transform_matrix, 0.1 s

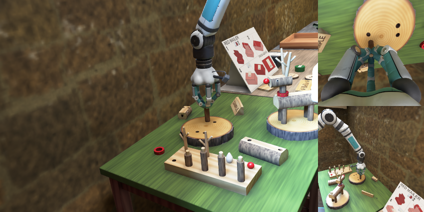R 596 -96 106, 2 1 -100, 90 43 2, 7, tips 0 -11 145, 12 -4 145, 7 9 145, -6 9 146, -10 -3 145. Base. Camera 33 832 544, 61 -70 -36, -78 -61 -13
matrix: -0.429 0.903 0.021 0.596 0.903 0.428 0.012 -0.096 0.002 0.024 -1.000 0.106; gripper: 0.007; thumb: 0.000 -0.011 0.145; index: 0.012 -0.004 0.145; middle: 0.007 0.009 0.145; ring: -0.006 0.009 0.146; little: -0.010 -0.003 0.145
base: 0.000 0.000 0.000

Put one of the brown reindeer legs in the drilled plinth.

matrix: -0.429 0.903 0.015 0.595 0.903 0.429 0.013 -0.096 0.005 0.019 -1.000 0.104; gripper: 0.000; thumb: 0.000 -0.004 0.141; index: 0.000 0.000 0.138; middle: 0.000 0.000 0.138; ring: 0.001 -0.001 0.139; little: 0.001 0.000 0.138
